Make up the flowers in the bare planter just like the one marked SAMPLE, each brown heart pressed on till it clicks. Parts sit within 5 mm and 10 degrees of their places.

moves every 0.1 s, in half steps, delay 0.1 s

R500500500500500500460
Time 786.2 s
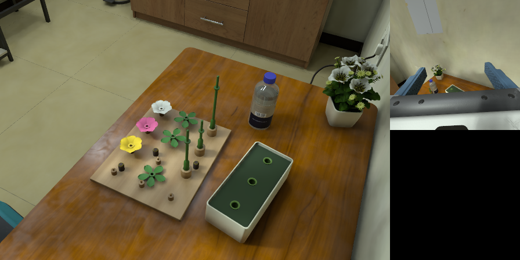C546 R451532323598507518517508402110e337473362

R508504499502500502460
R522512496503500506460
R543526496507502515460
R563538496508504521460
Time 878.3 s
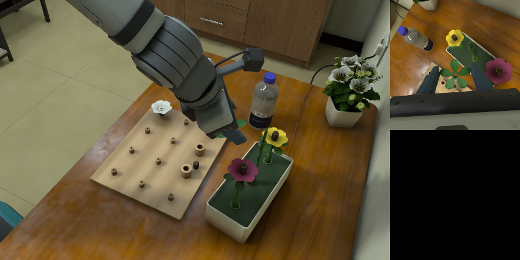C546 R527609358548582530524521405059e422506348

R547470486479472506500
R543474486475476506500
R541482488473480508500
R535492489475484508500
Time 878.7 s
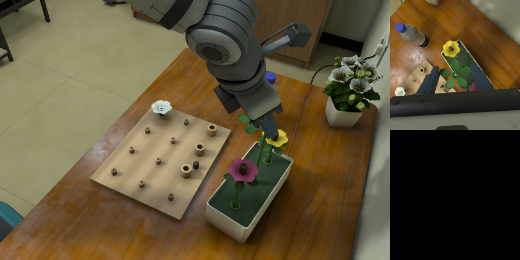C546 R536603355538589525542508409059e428513347

R523504492484492505500
R510512497492498501500
R502508498
hold
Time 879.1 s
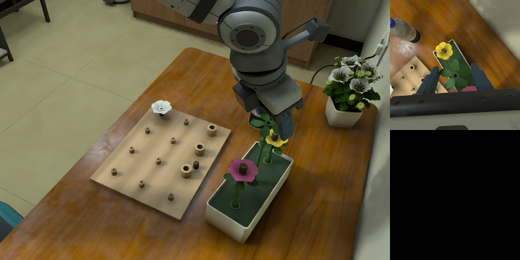C546 R540604354534593518546500411059e432519349

hold
hold
R498502500500498502500
R496504500
R496508500500500500500
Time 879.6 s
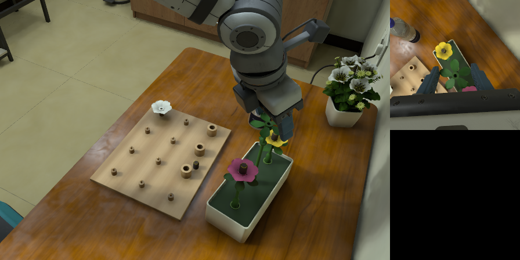C546 R540605354533593518547500412059e433520349

R498510500
R500514500
R500520500
R500524500
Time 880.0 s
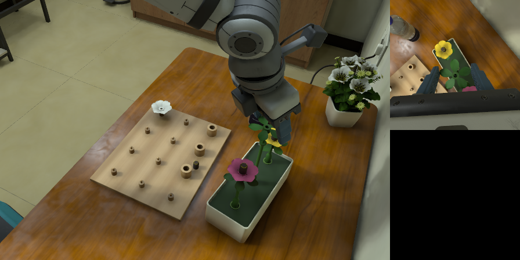C546 R540607354533593518547500412059e433520349

R500524500
R500524502
R498522500
R498514500
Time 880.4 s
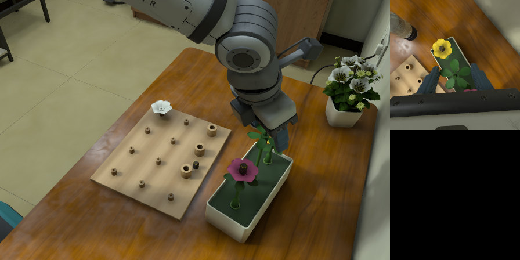C546 R540612354533593518547500412059e434522349

hold
hold
R500500500500500500507
R500498500
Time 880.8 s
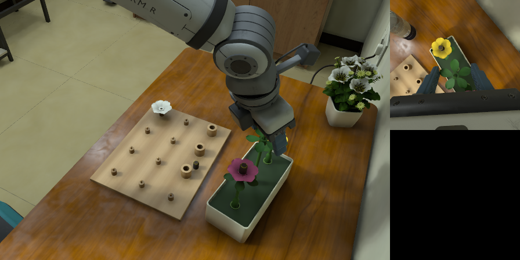C546 R540614354533593518547500412059e435523349

hold
R500494500
R500484500
R500468502
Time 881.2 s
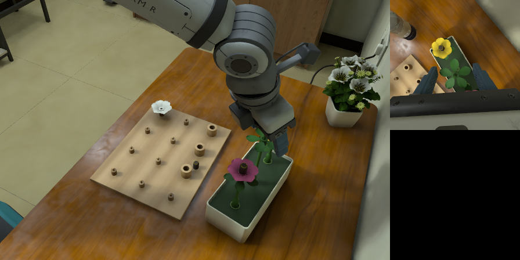C546 R540613354533593518547500412066e434523349

R495448506
R491434511500498500500
R476438526500494498500
R462454545502492498500
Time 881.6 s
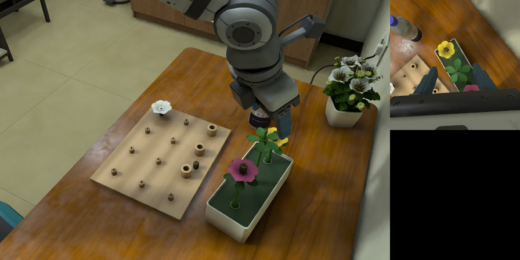C546 R539602355533593518548500412066e432518349

R446482563504490496500
R437508573504486496500
R433530574502486496500
R435540572502486496500
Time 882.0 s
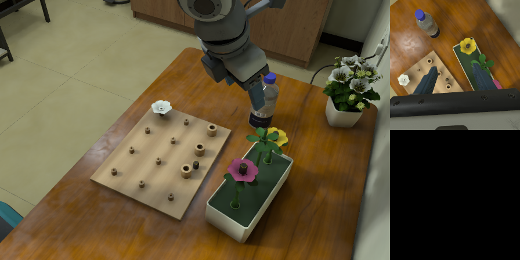C546 R527600369534591523555501417066e424507354

R437548571504486496500
R439552569504486496500
R442556567504488496500
R442558567504488496500
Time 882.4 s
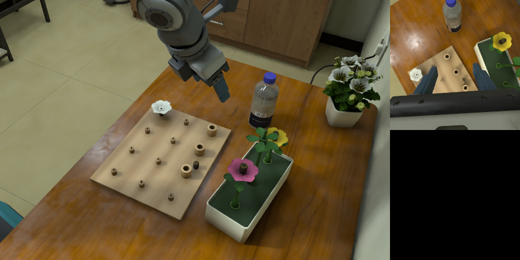C546 R514610384535589529563501422066e419502360

R444562565502488496500
R444564563502488496500
R444566561504488496500
R446566559504488496500
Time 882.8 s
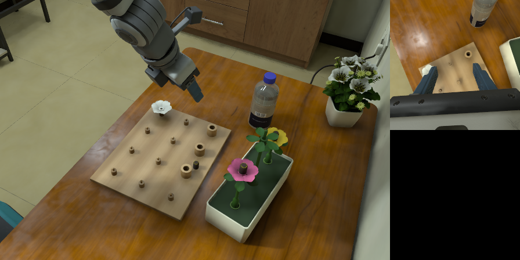C546 R504622396535588533569500427066e419503366

R451566556502490496500
R455564550502490498500
R464554539502492498500
R471546529502494498500
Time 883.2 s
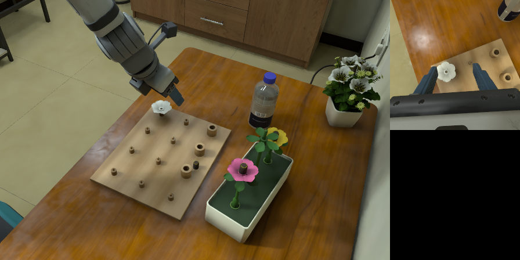C546 R492637409534586538575500433066e422508373

R482534518
R491524511
R498512504500498500500
hold
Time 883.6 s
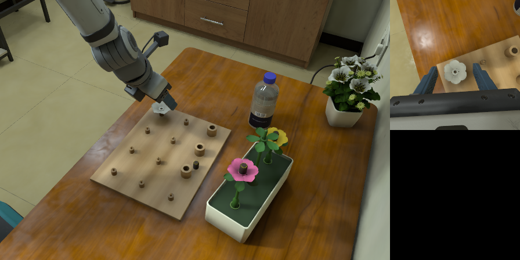C546 R489644412534586539576500435066e424512377

R500498500
hold
hold
R500500500
R500508500500500500487
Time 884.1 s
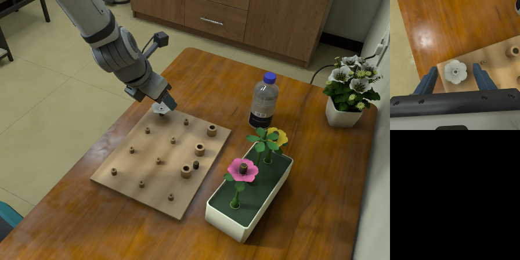C546 R489644413533586539576500435066e424513377

R500524500
R500532500
R500532500
R500522500
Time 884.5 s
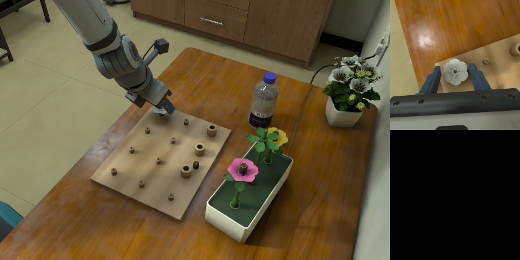C546 R489649413533586539576500435053e426516377

hold
hold
R498500500
hold
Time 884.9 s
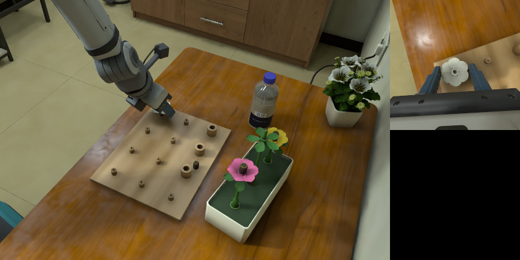C546 R489651413533586539576500435053e428518378

hold
R500500500500500500497
hold
hold
R500498500500500500497
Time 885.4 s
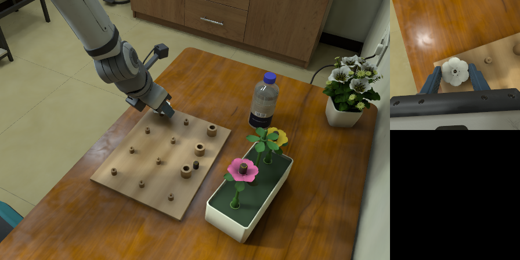C546 R489651413533586539576500435050e428518378

hold
R500500500500500500497
hold
hold
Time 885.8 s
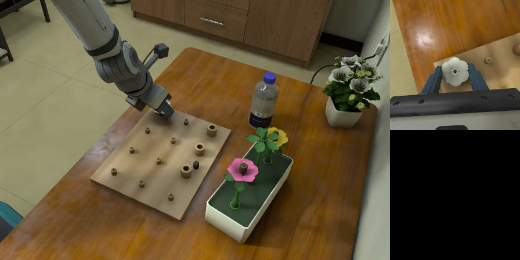C546 R489651413533586539576500435048e428518378

R500490500
R500474498
R507456491500502500500
R520440478500504500500
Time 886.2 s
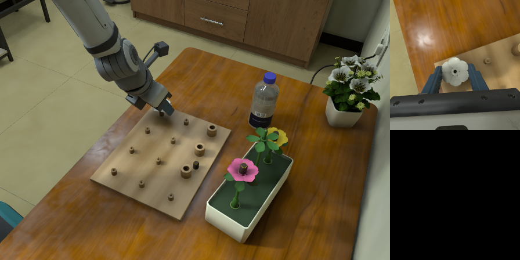C546 R489650413533586539576500436047e427516378

R534430461502508500500
R545428448502510500500
R552432438500512500500
R556438435498512500500
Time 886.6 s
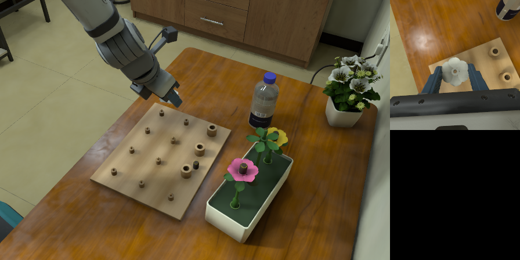C546 R495635405535585538573501432047e423508371

R556440433500512500500
R559442429500512500500
R561446427500514500500
R561450429500514500500
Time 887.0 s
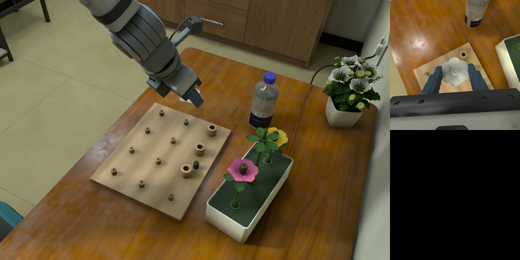C546 R507622391538586535567500426047e421505363

R561450429500514498500
R561452427500514498500
R563454425500514500500
R563456425500514500500
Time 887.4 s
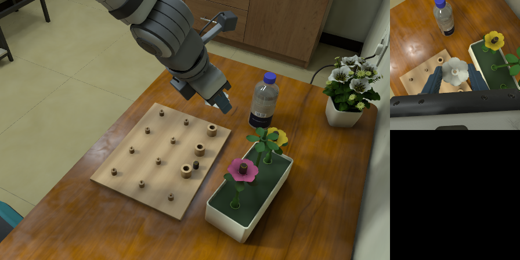C546 R520612375542585531559500419047e421505356

R561460427500512500500
R554466435500512500500
R547478444498510500500
R538488455498508498500
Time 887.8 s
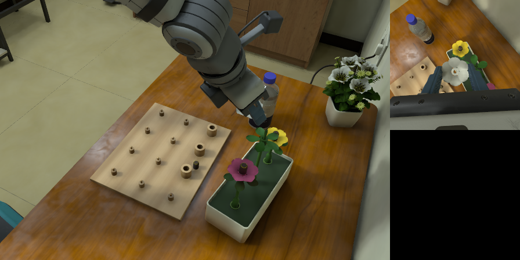C546 R532604360544586527551501414047e425509349

R525498470500506498500
R514508483
R505512494500502500500
hold
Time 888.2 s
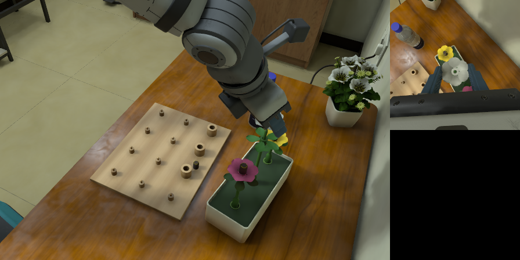C546 R538602353546585525547500412047e428512346

hold
hold
hold
R500502502
hold
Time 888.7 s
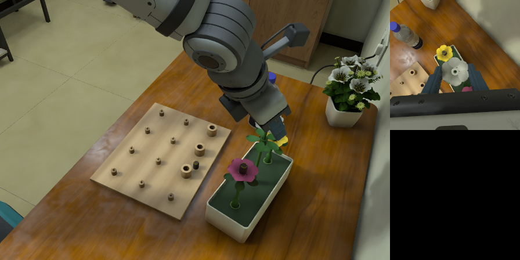C546 R538604353546586524547500412047e428513347

R498506502
R500510500
R500518500
R500522500
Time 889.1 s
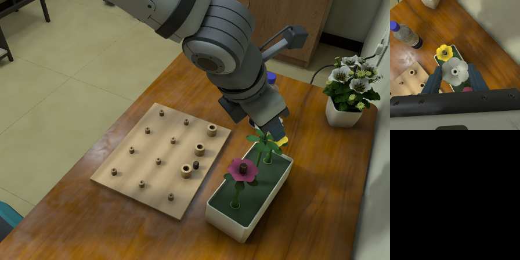C546 R538605353546586524547500412047e428513347

R498524500
R498524500
R500516500
hold
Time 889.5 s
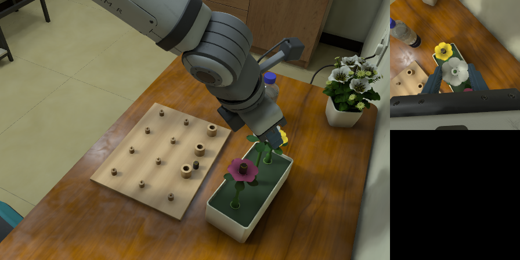C546 R538609353546586524547500412047e430515346

hold
R500500500500500500513
R500498500
hold
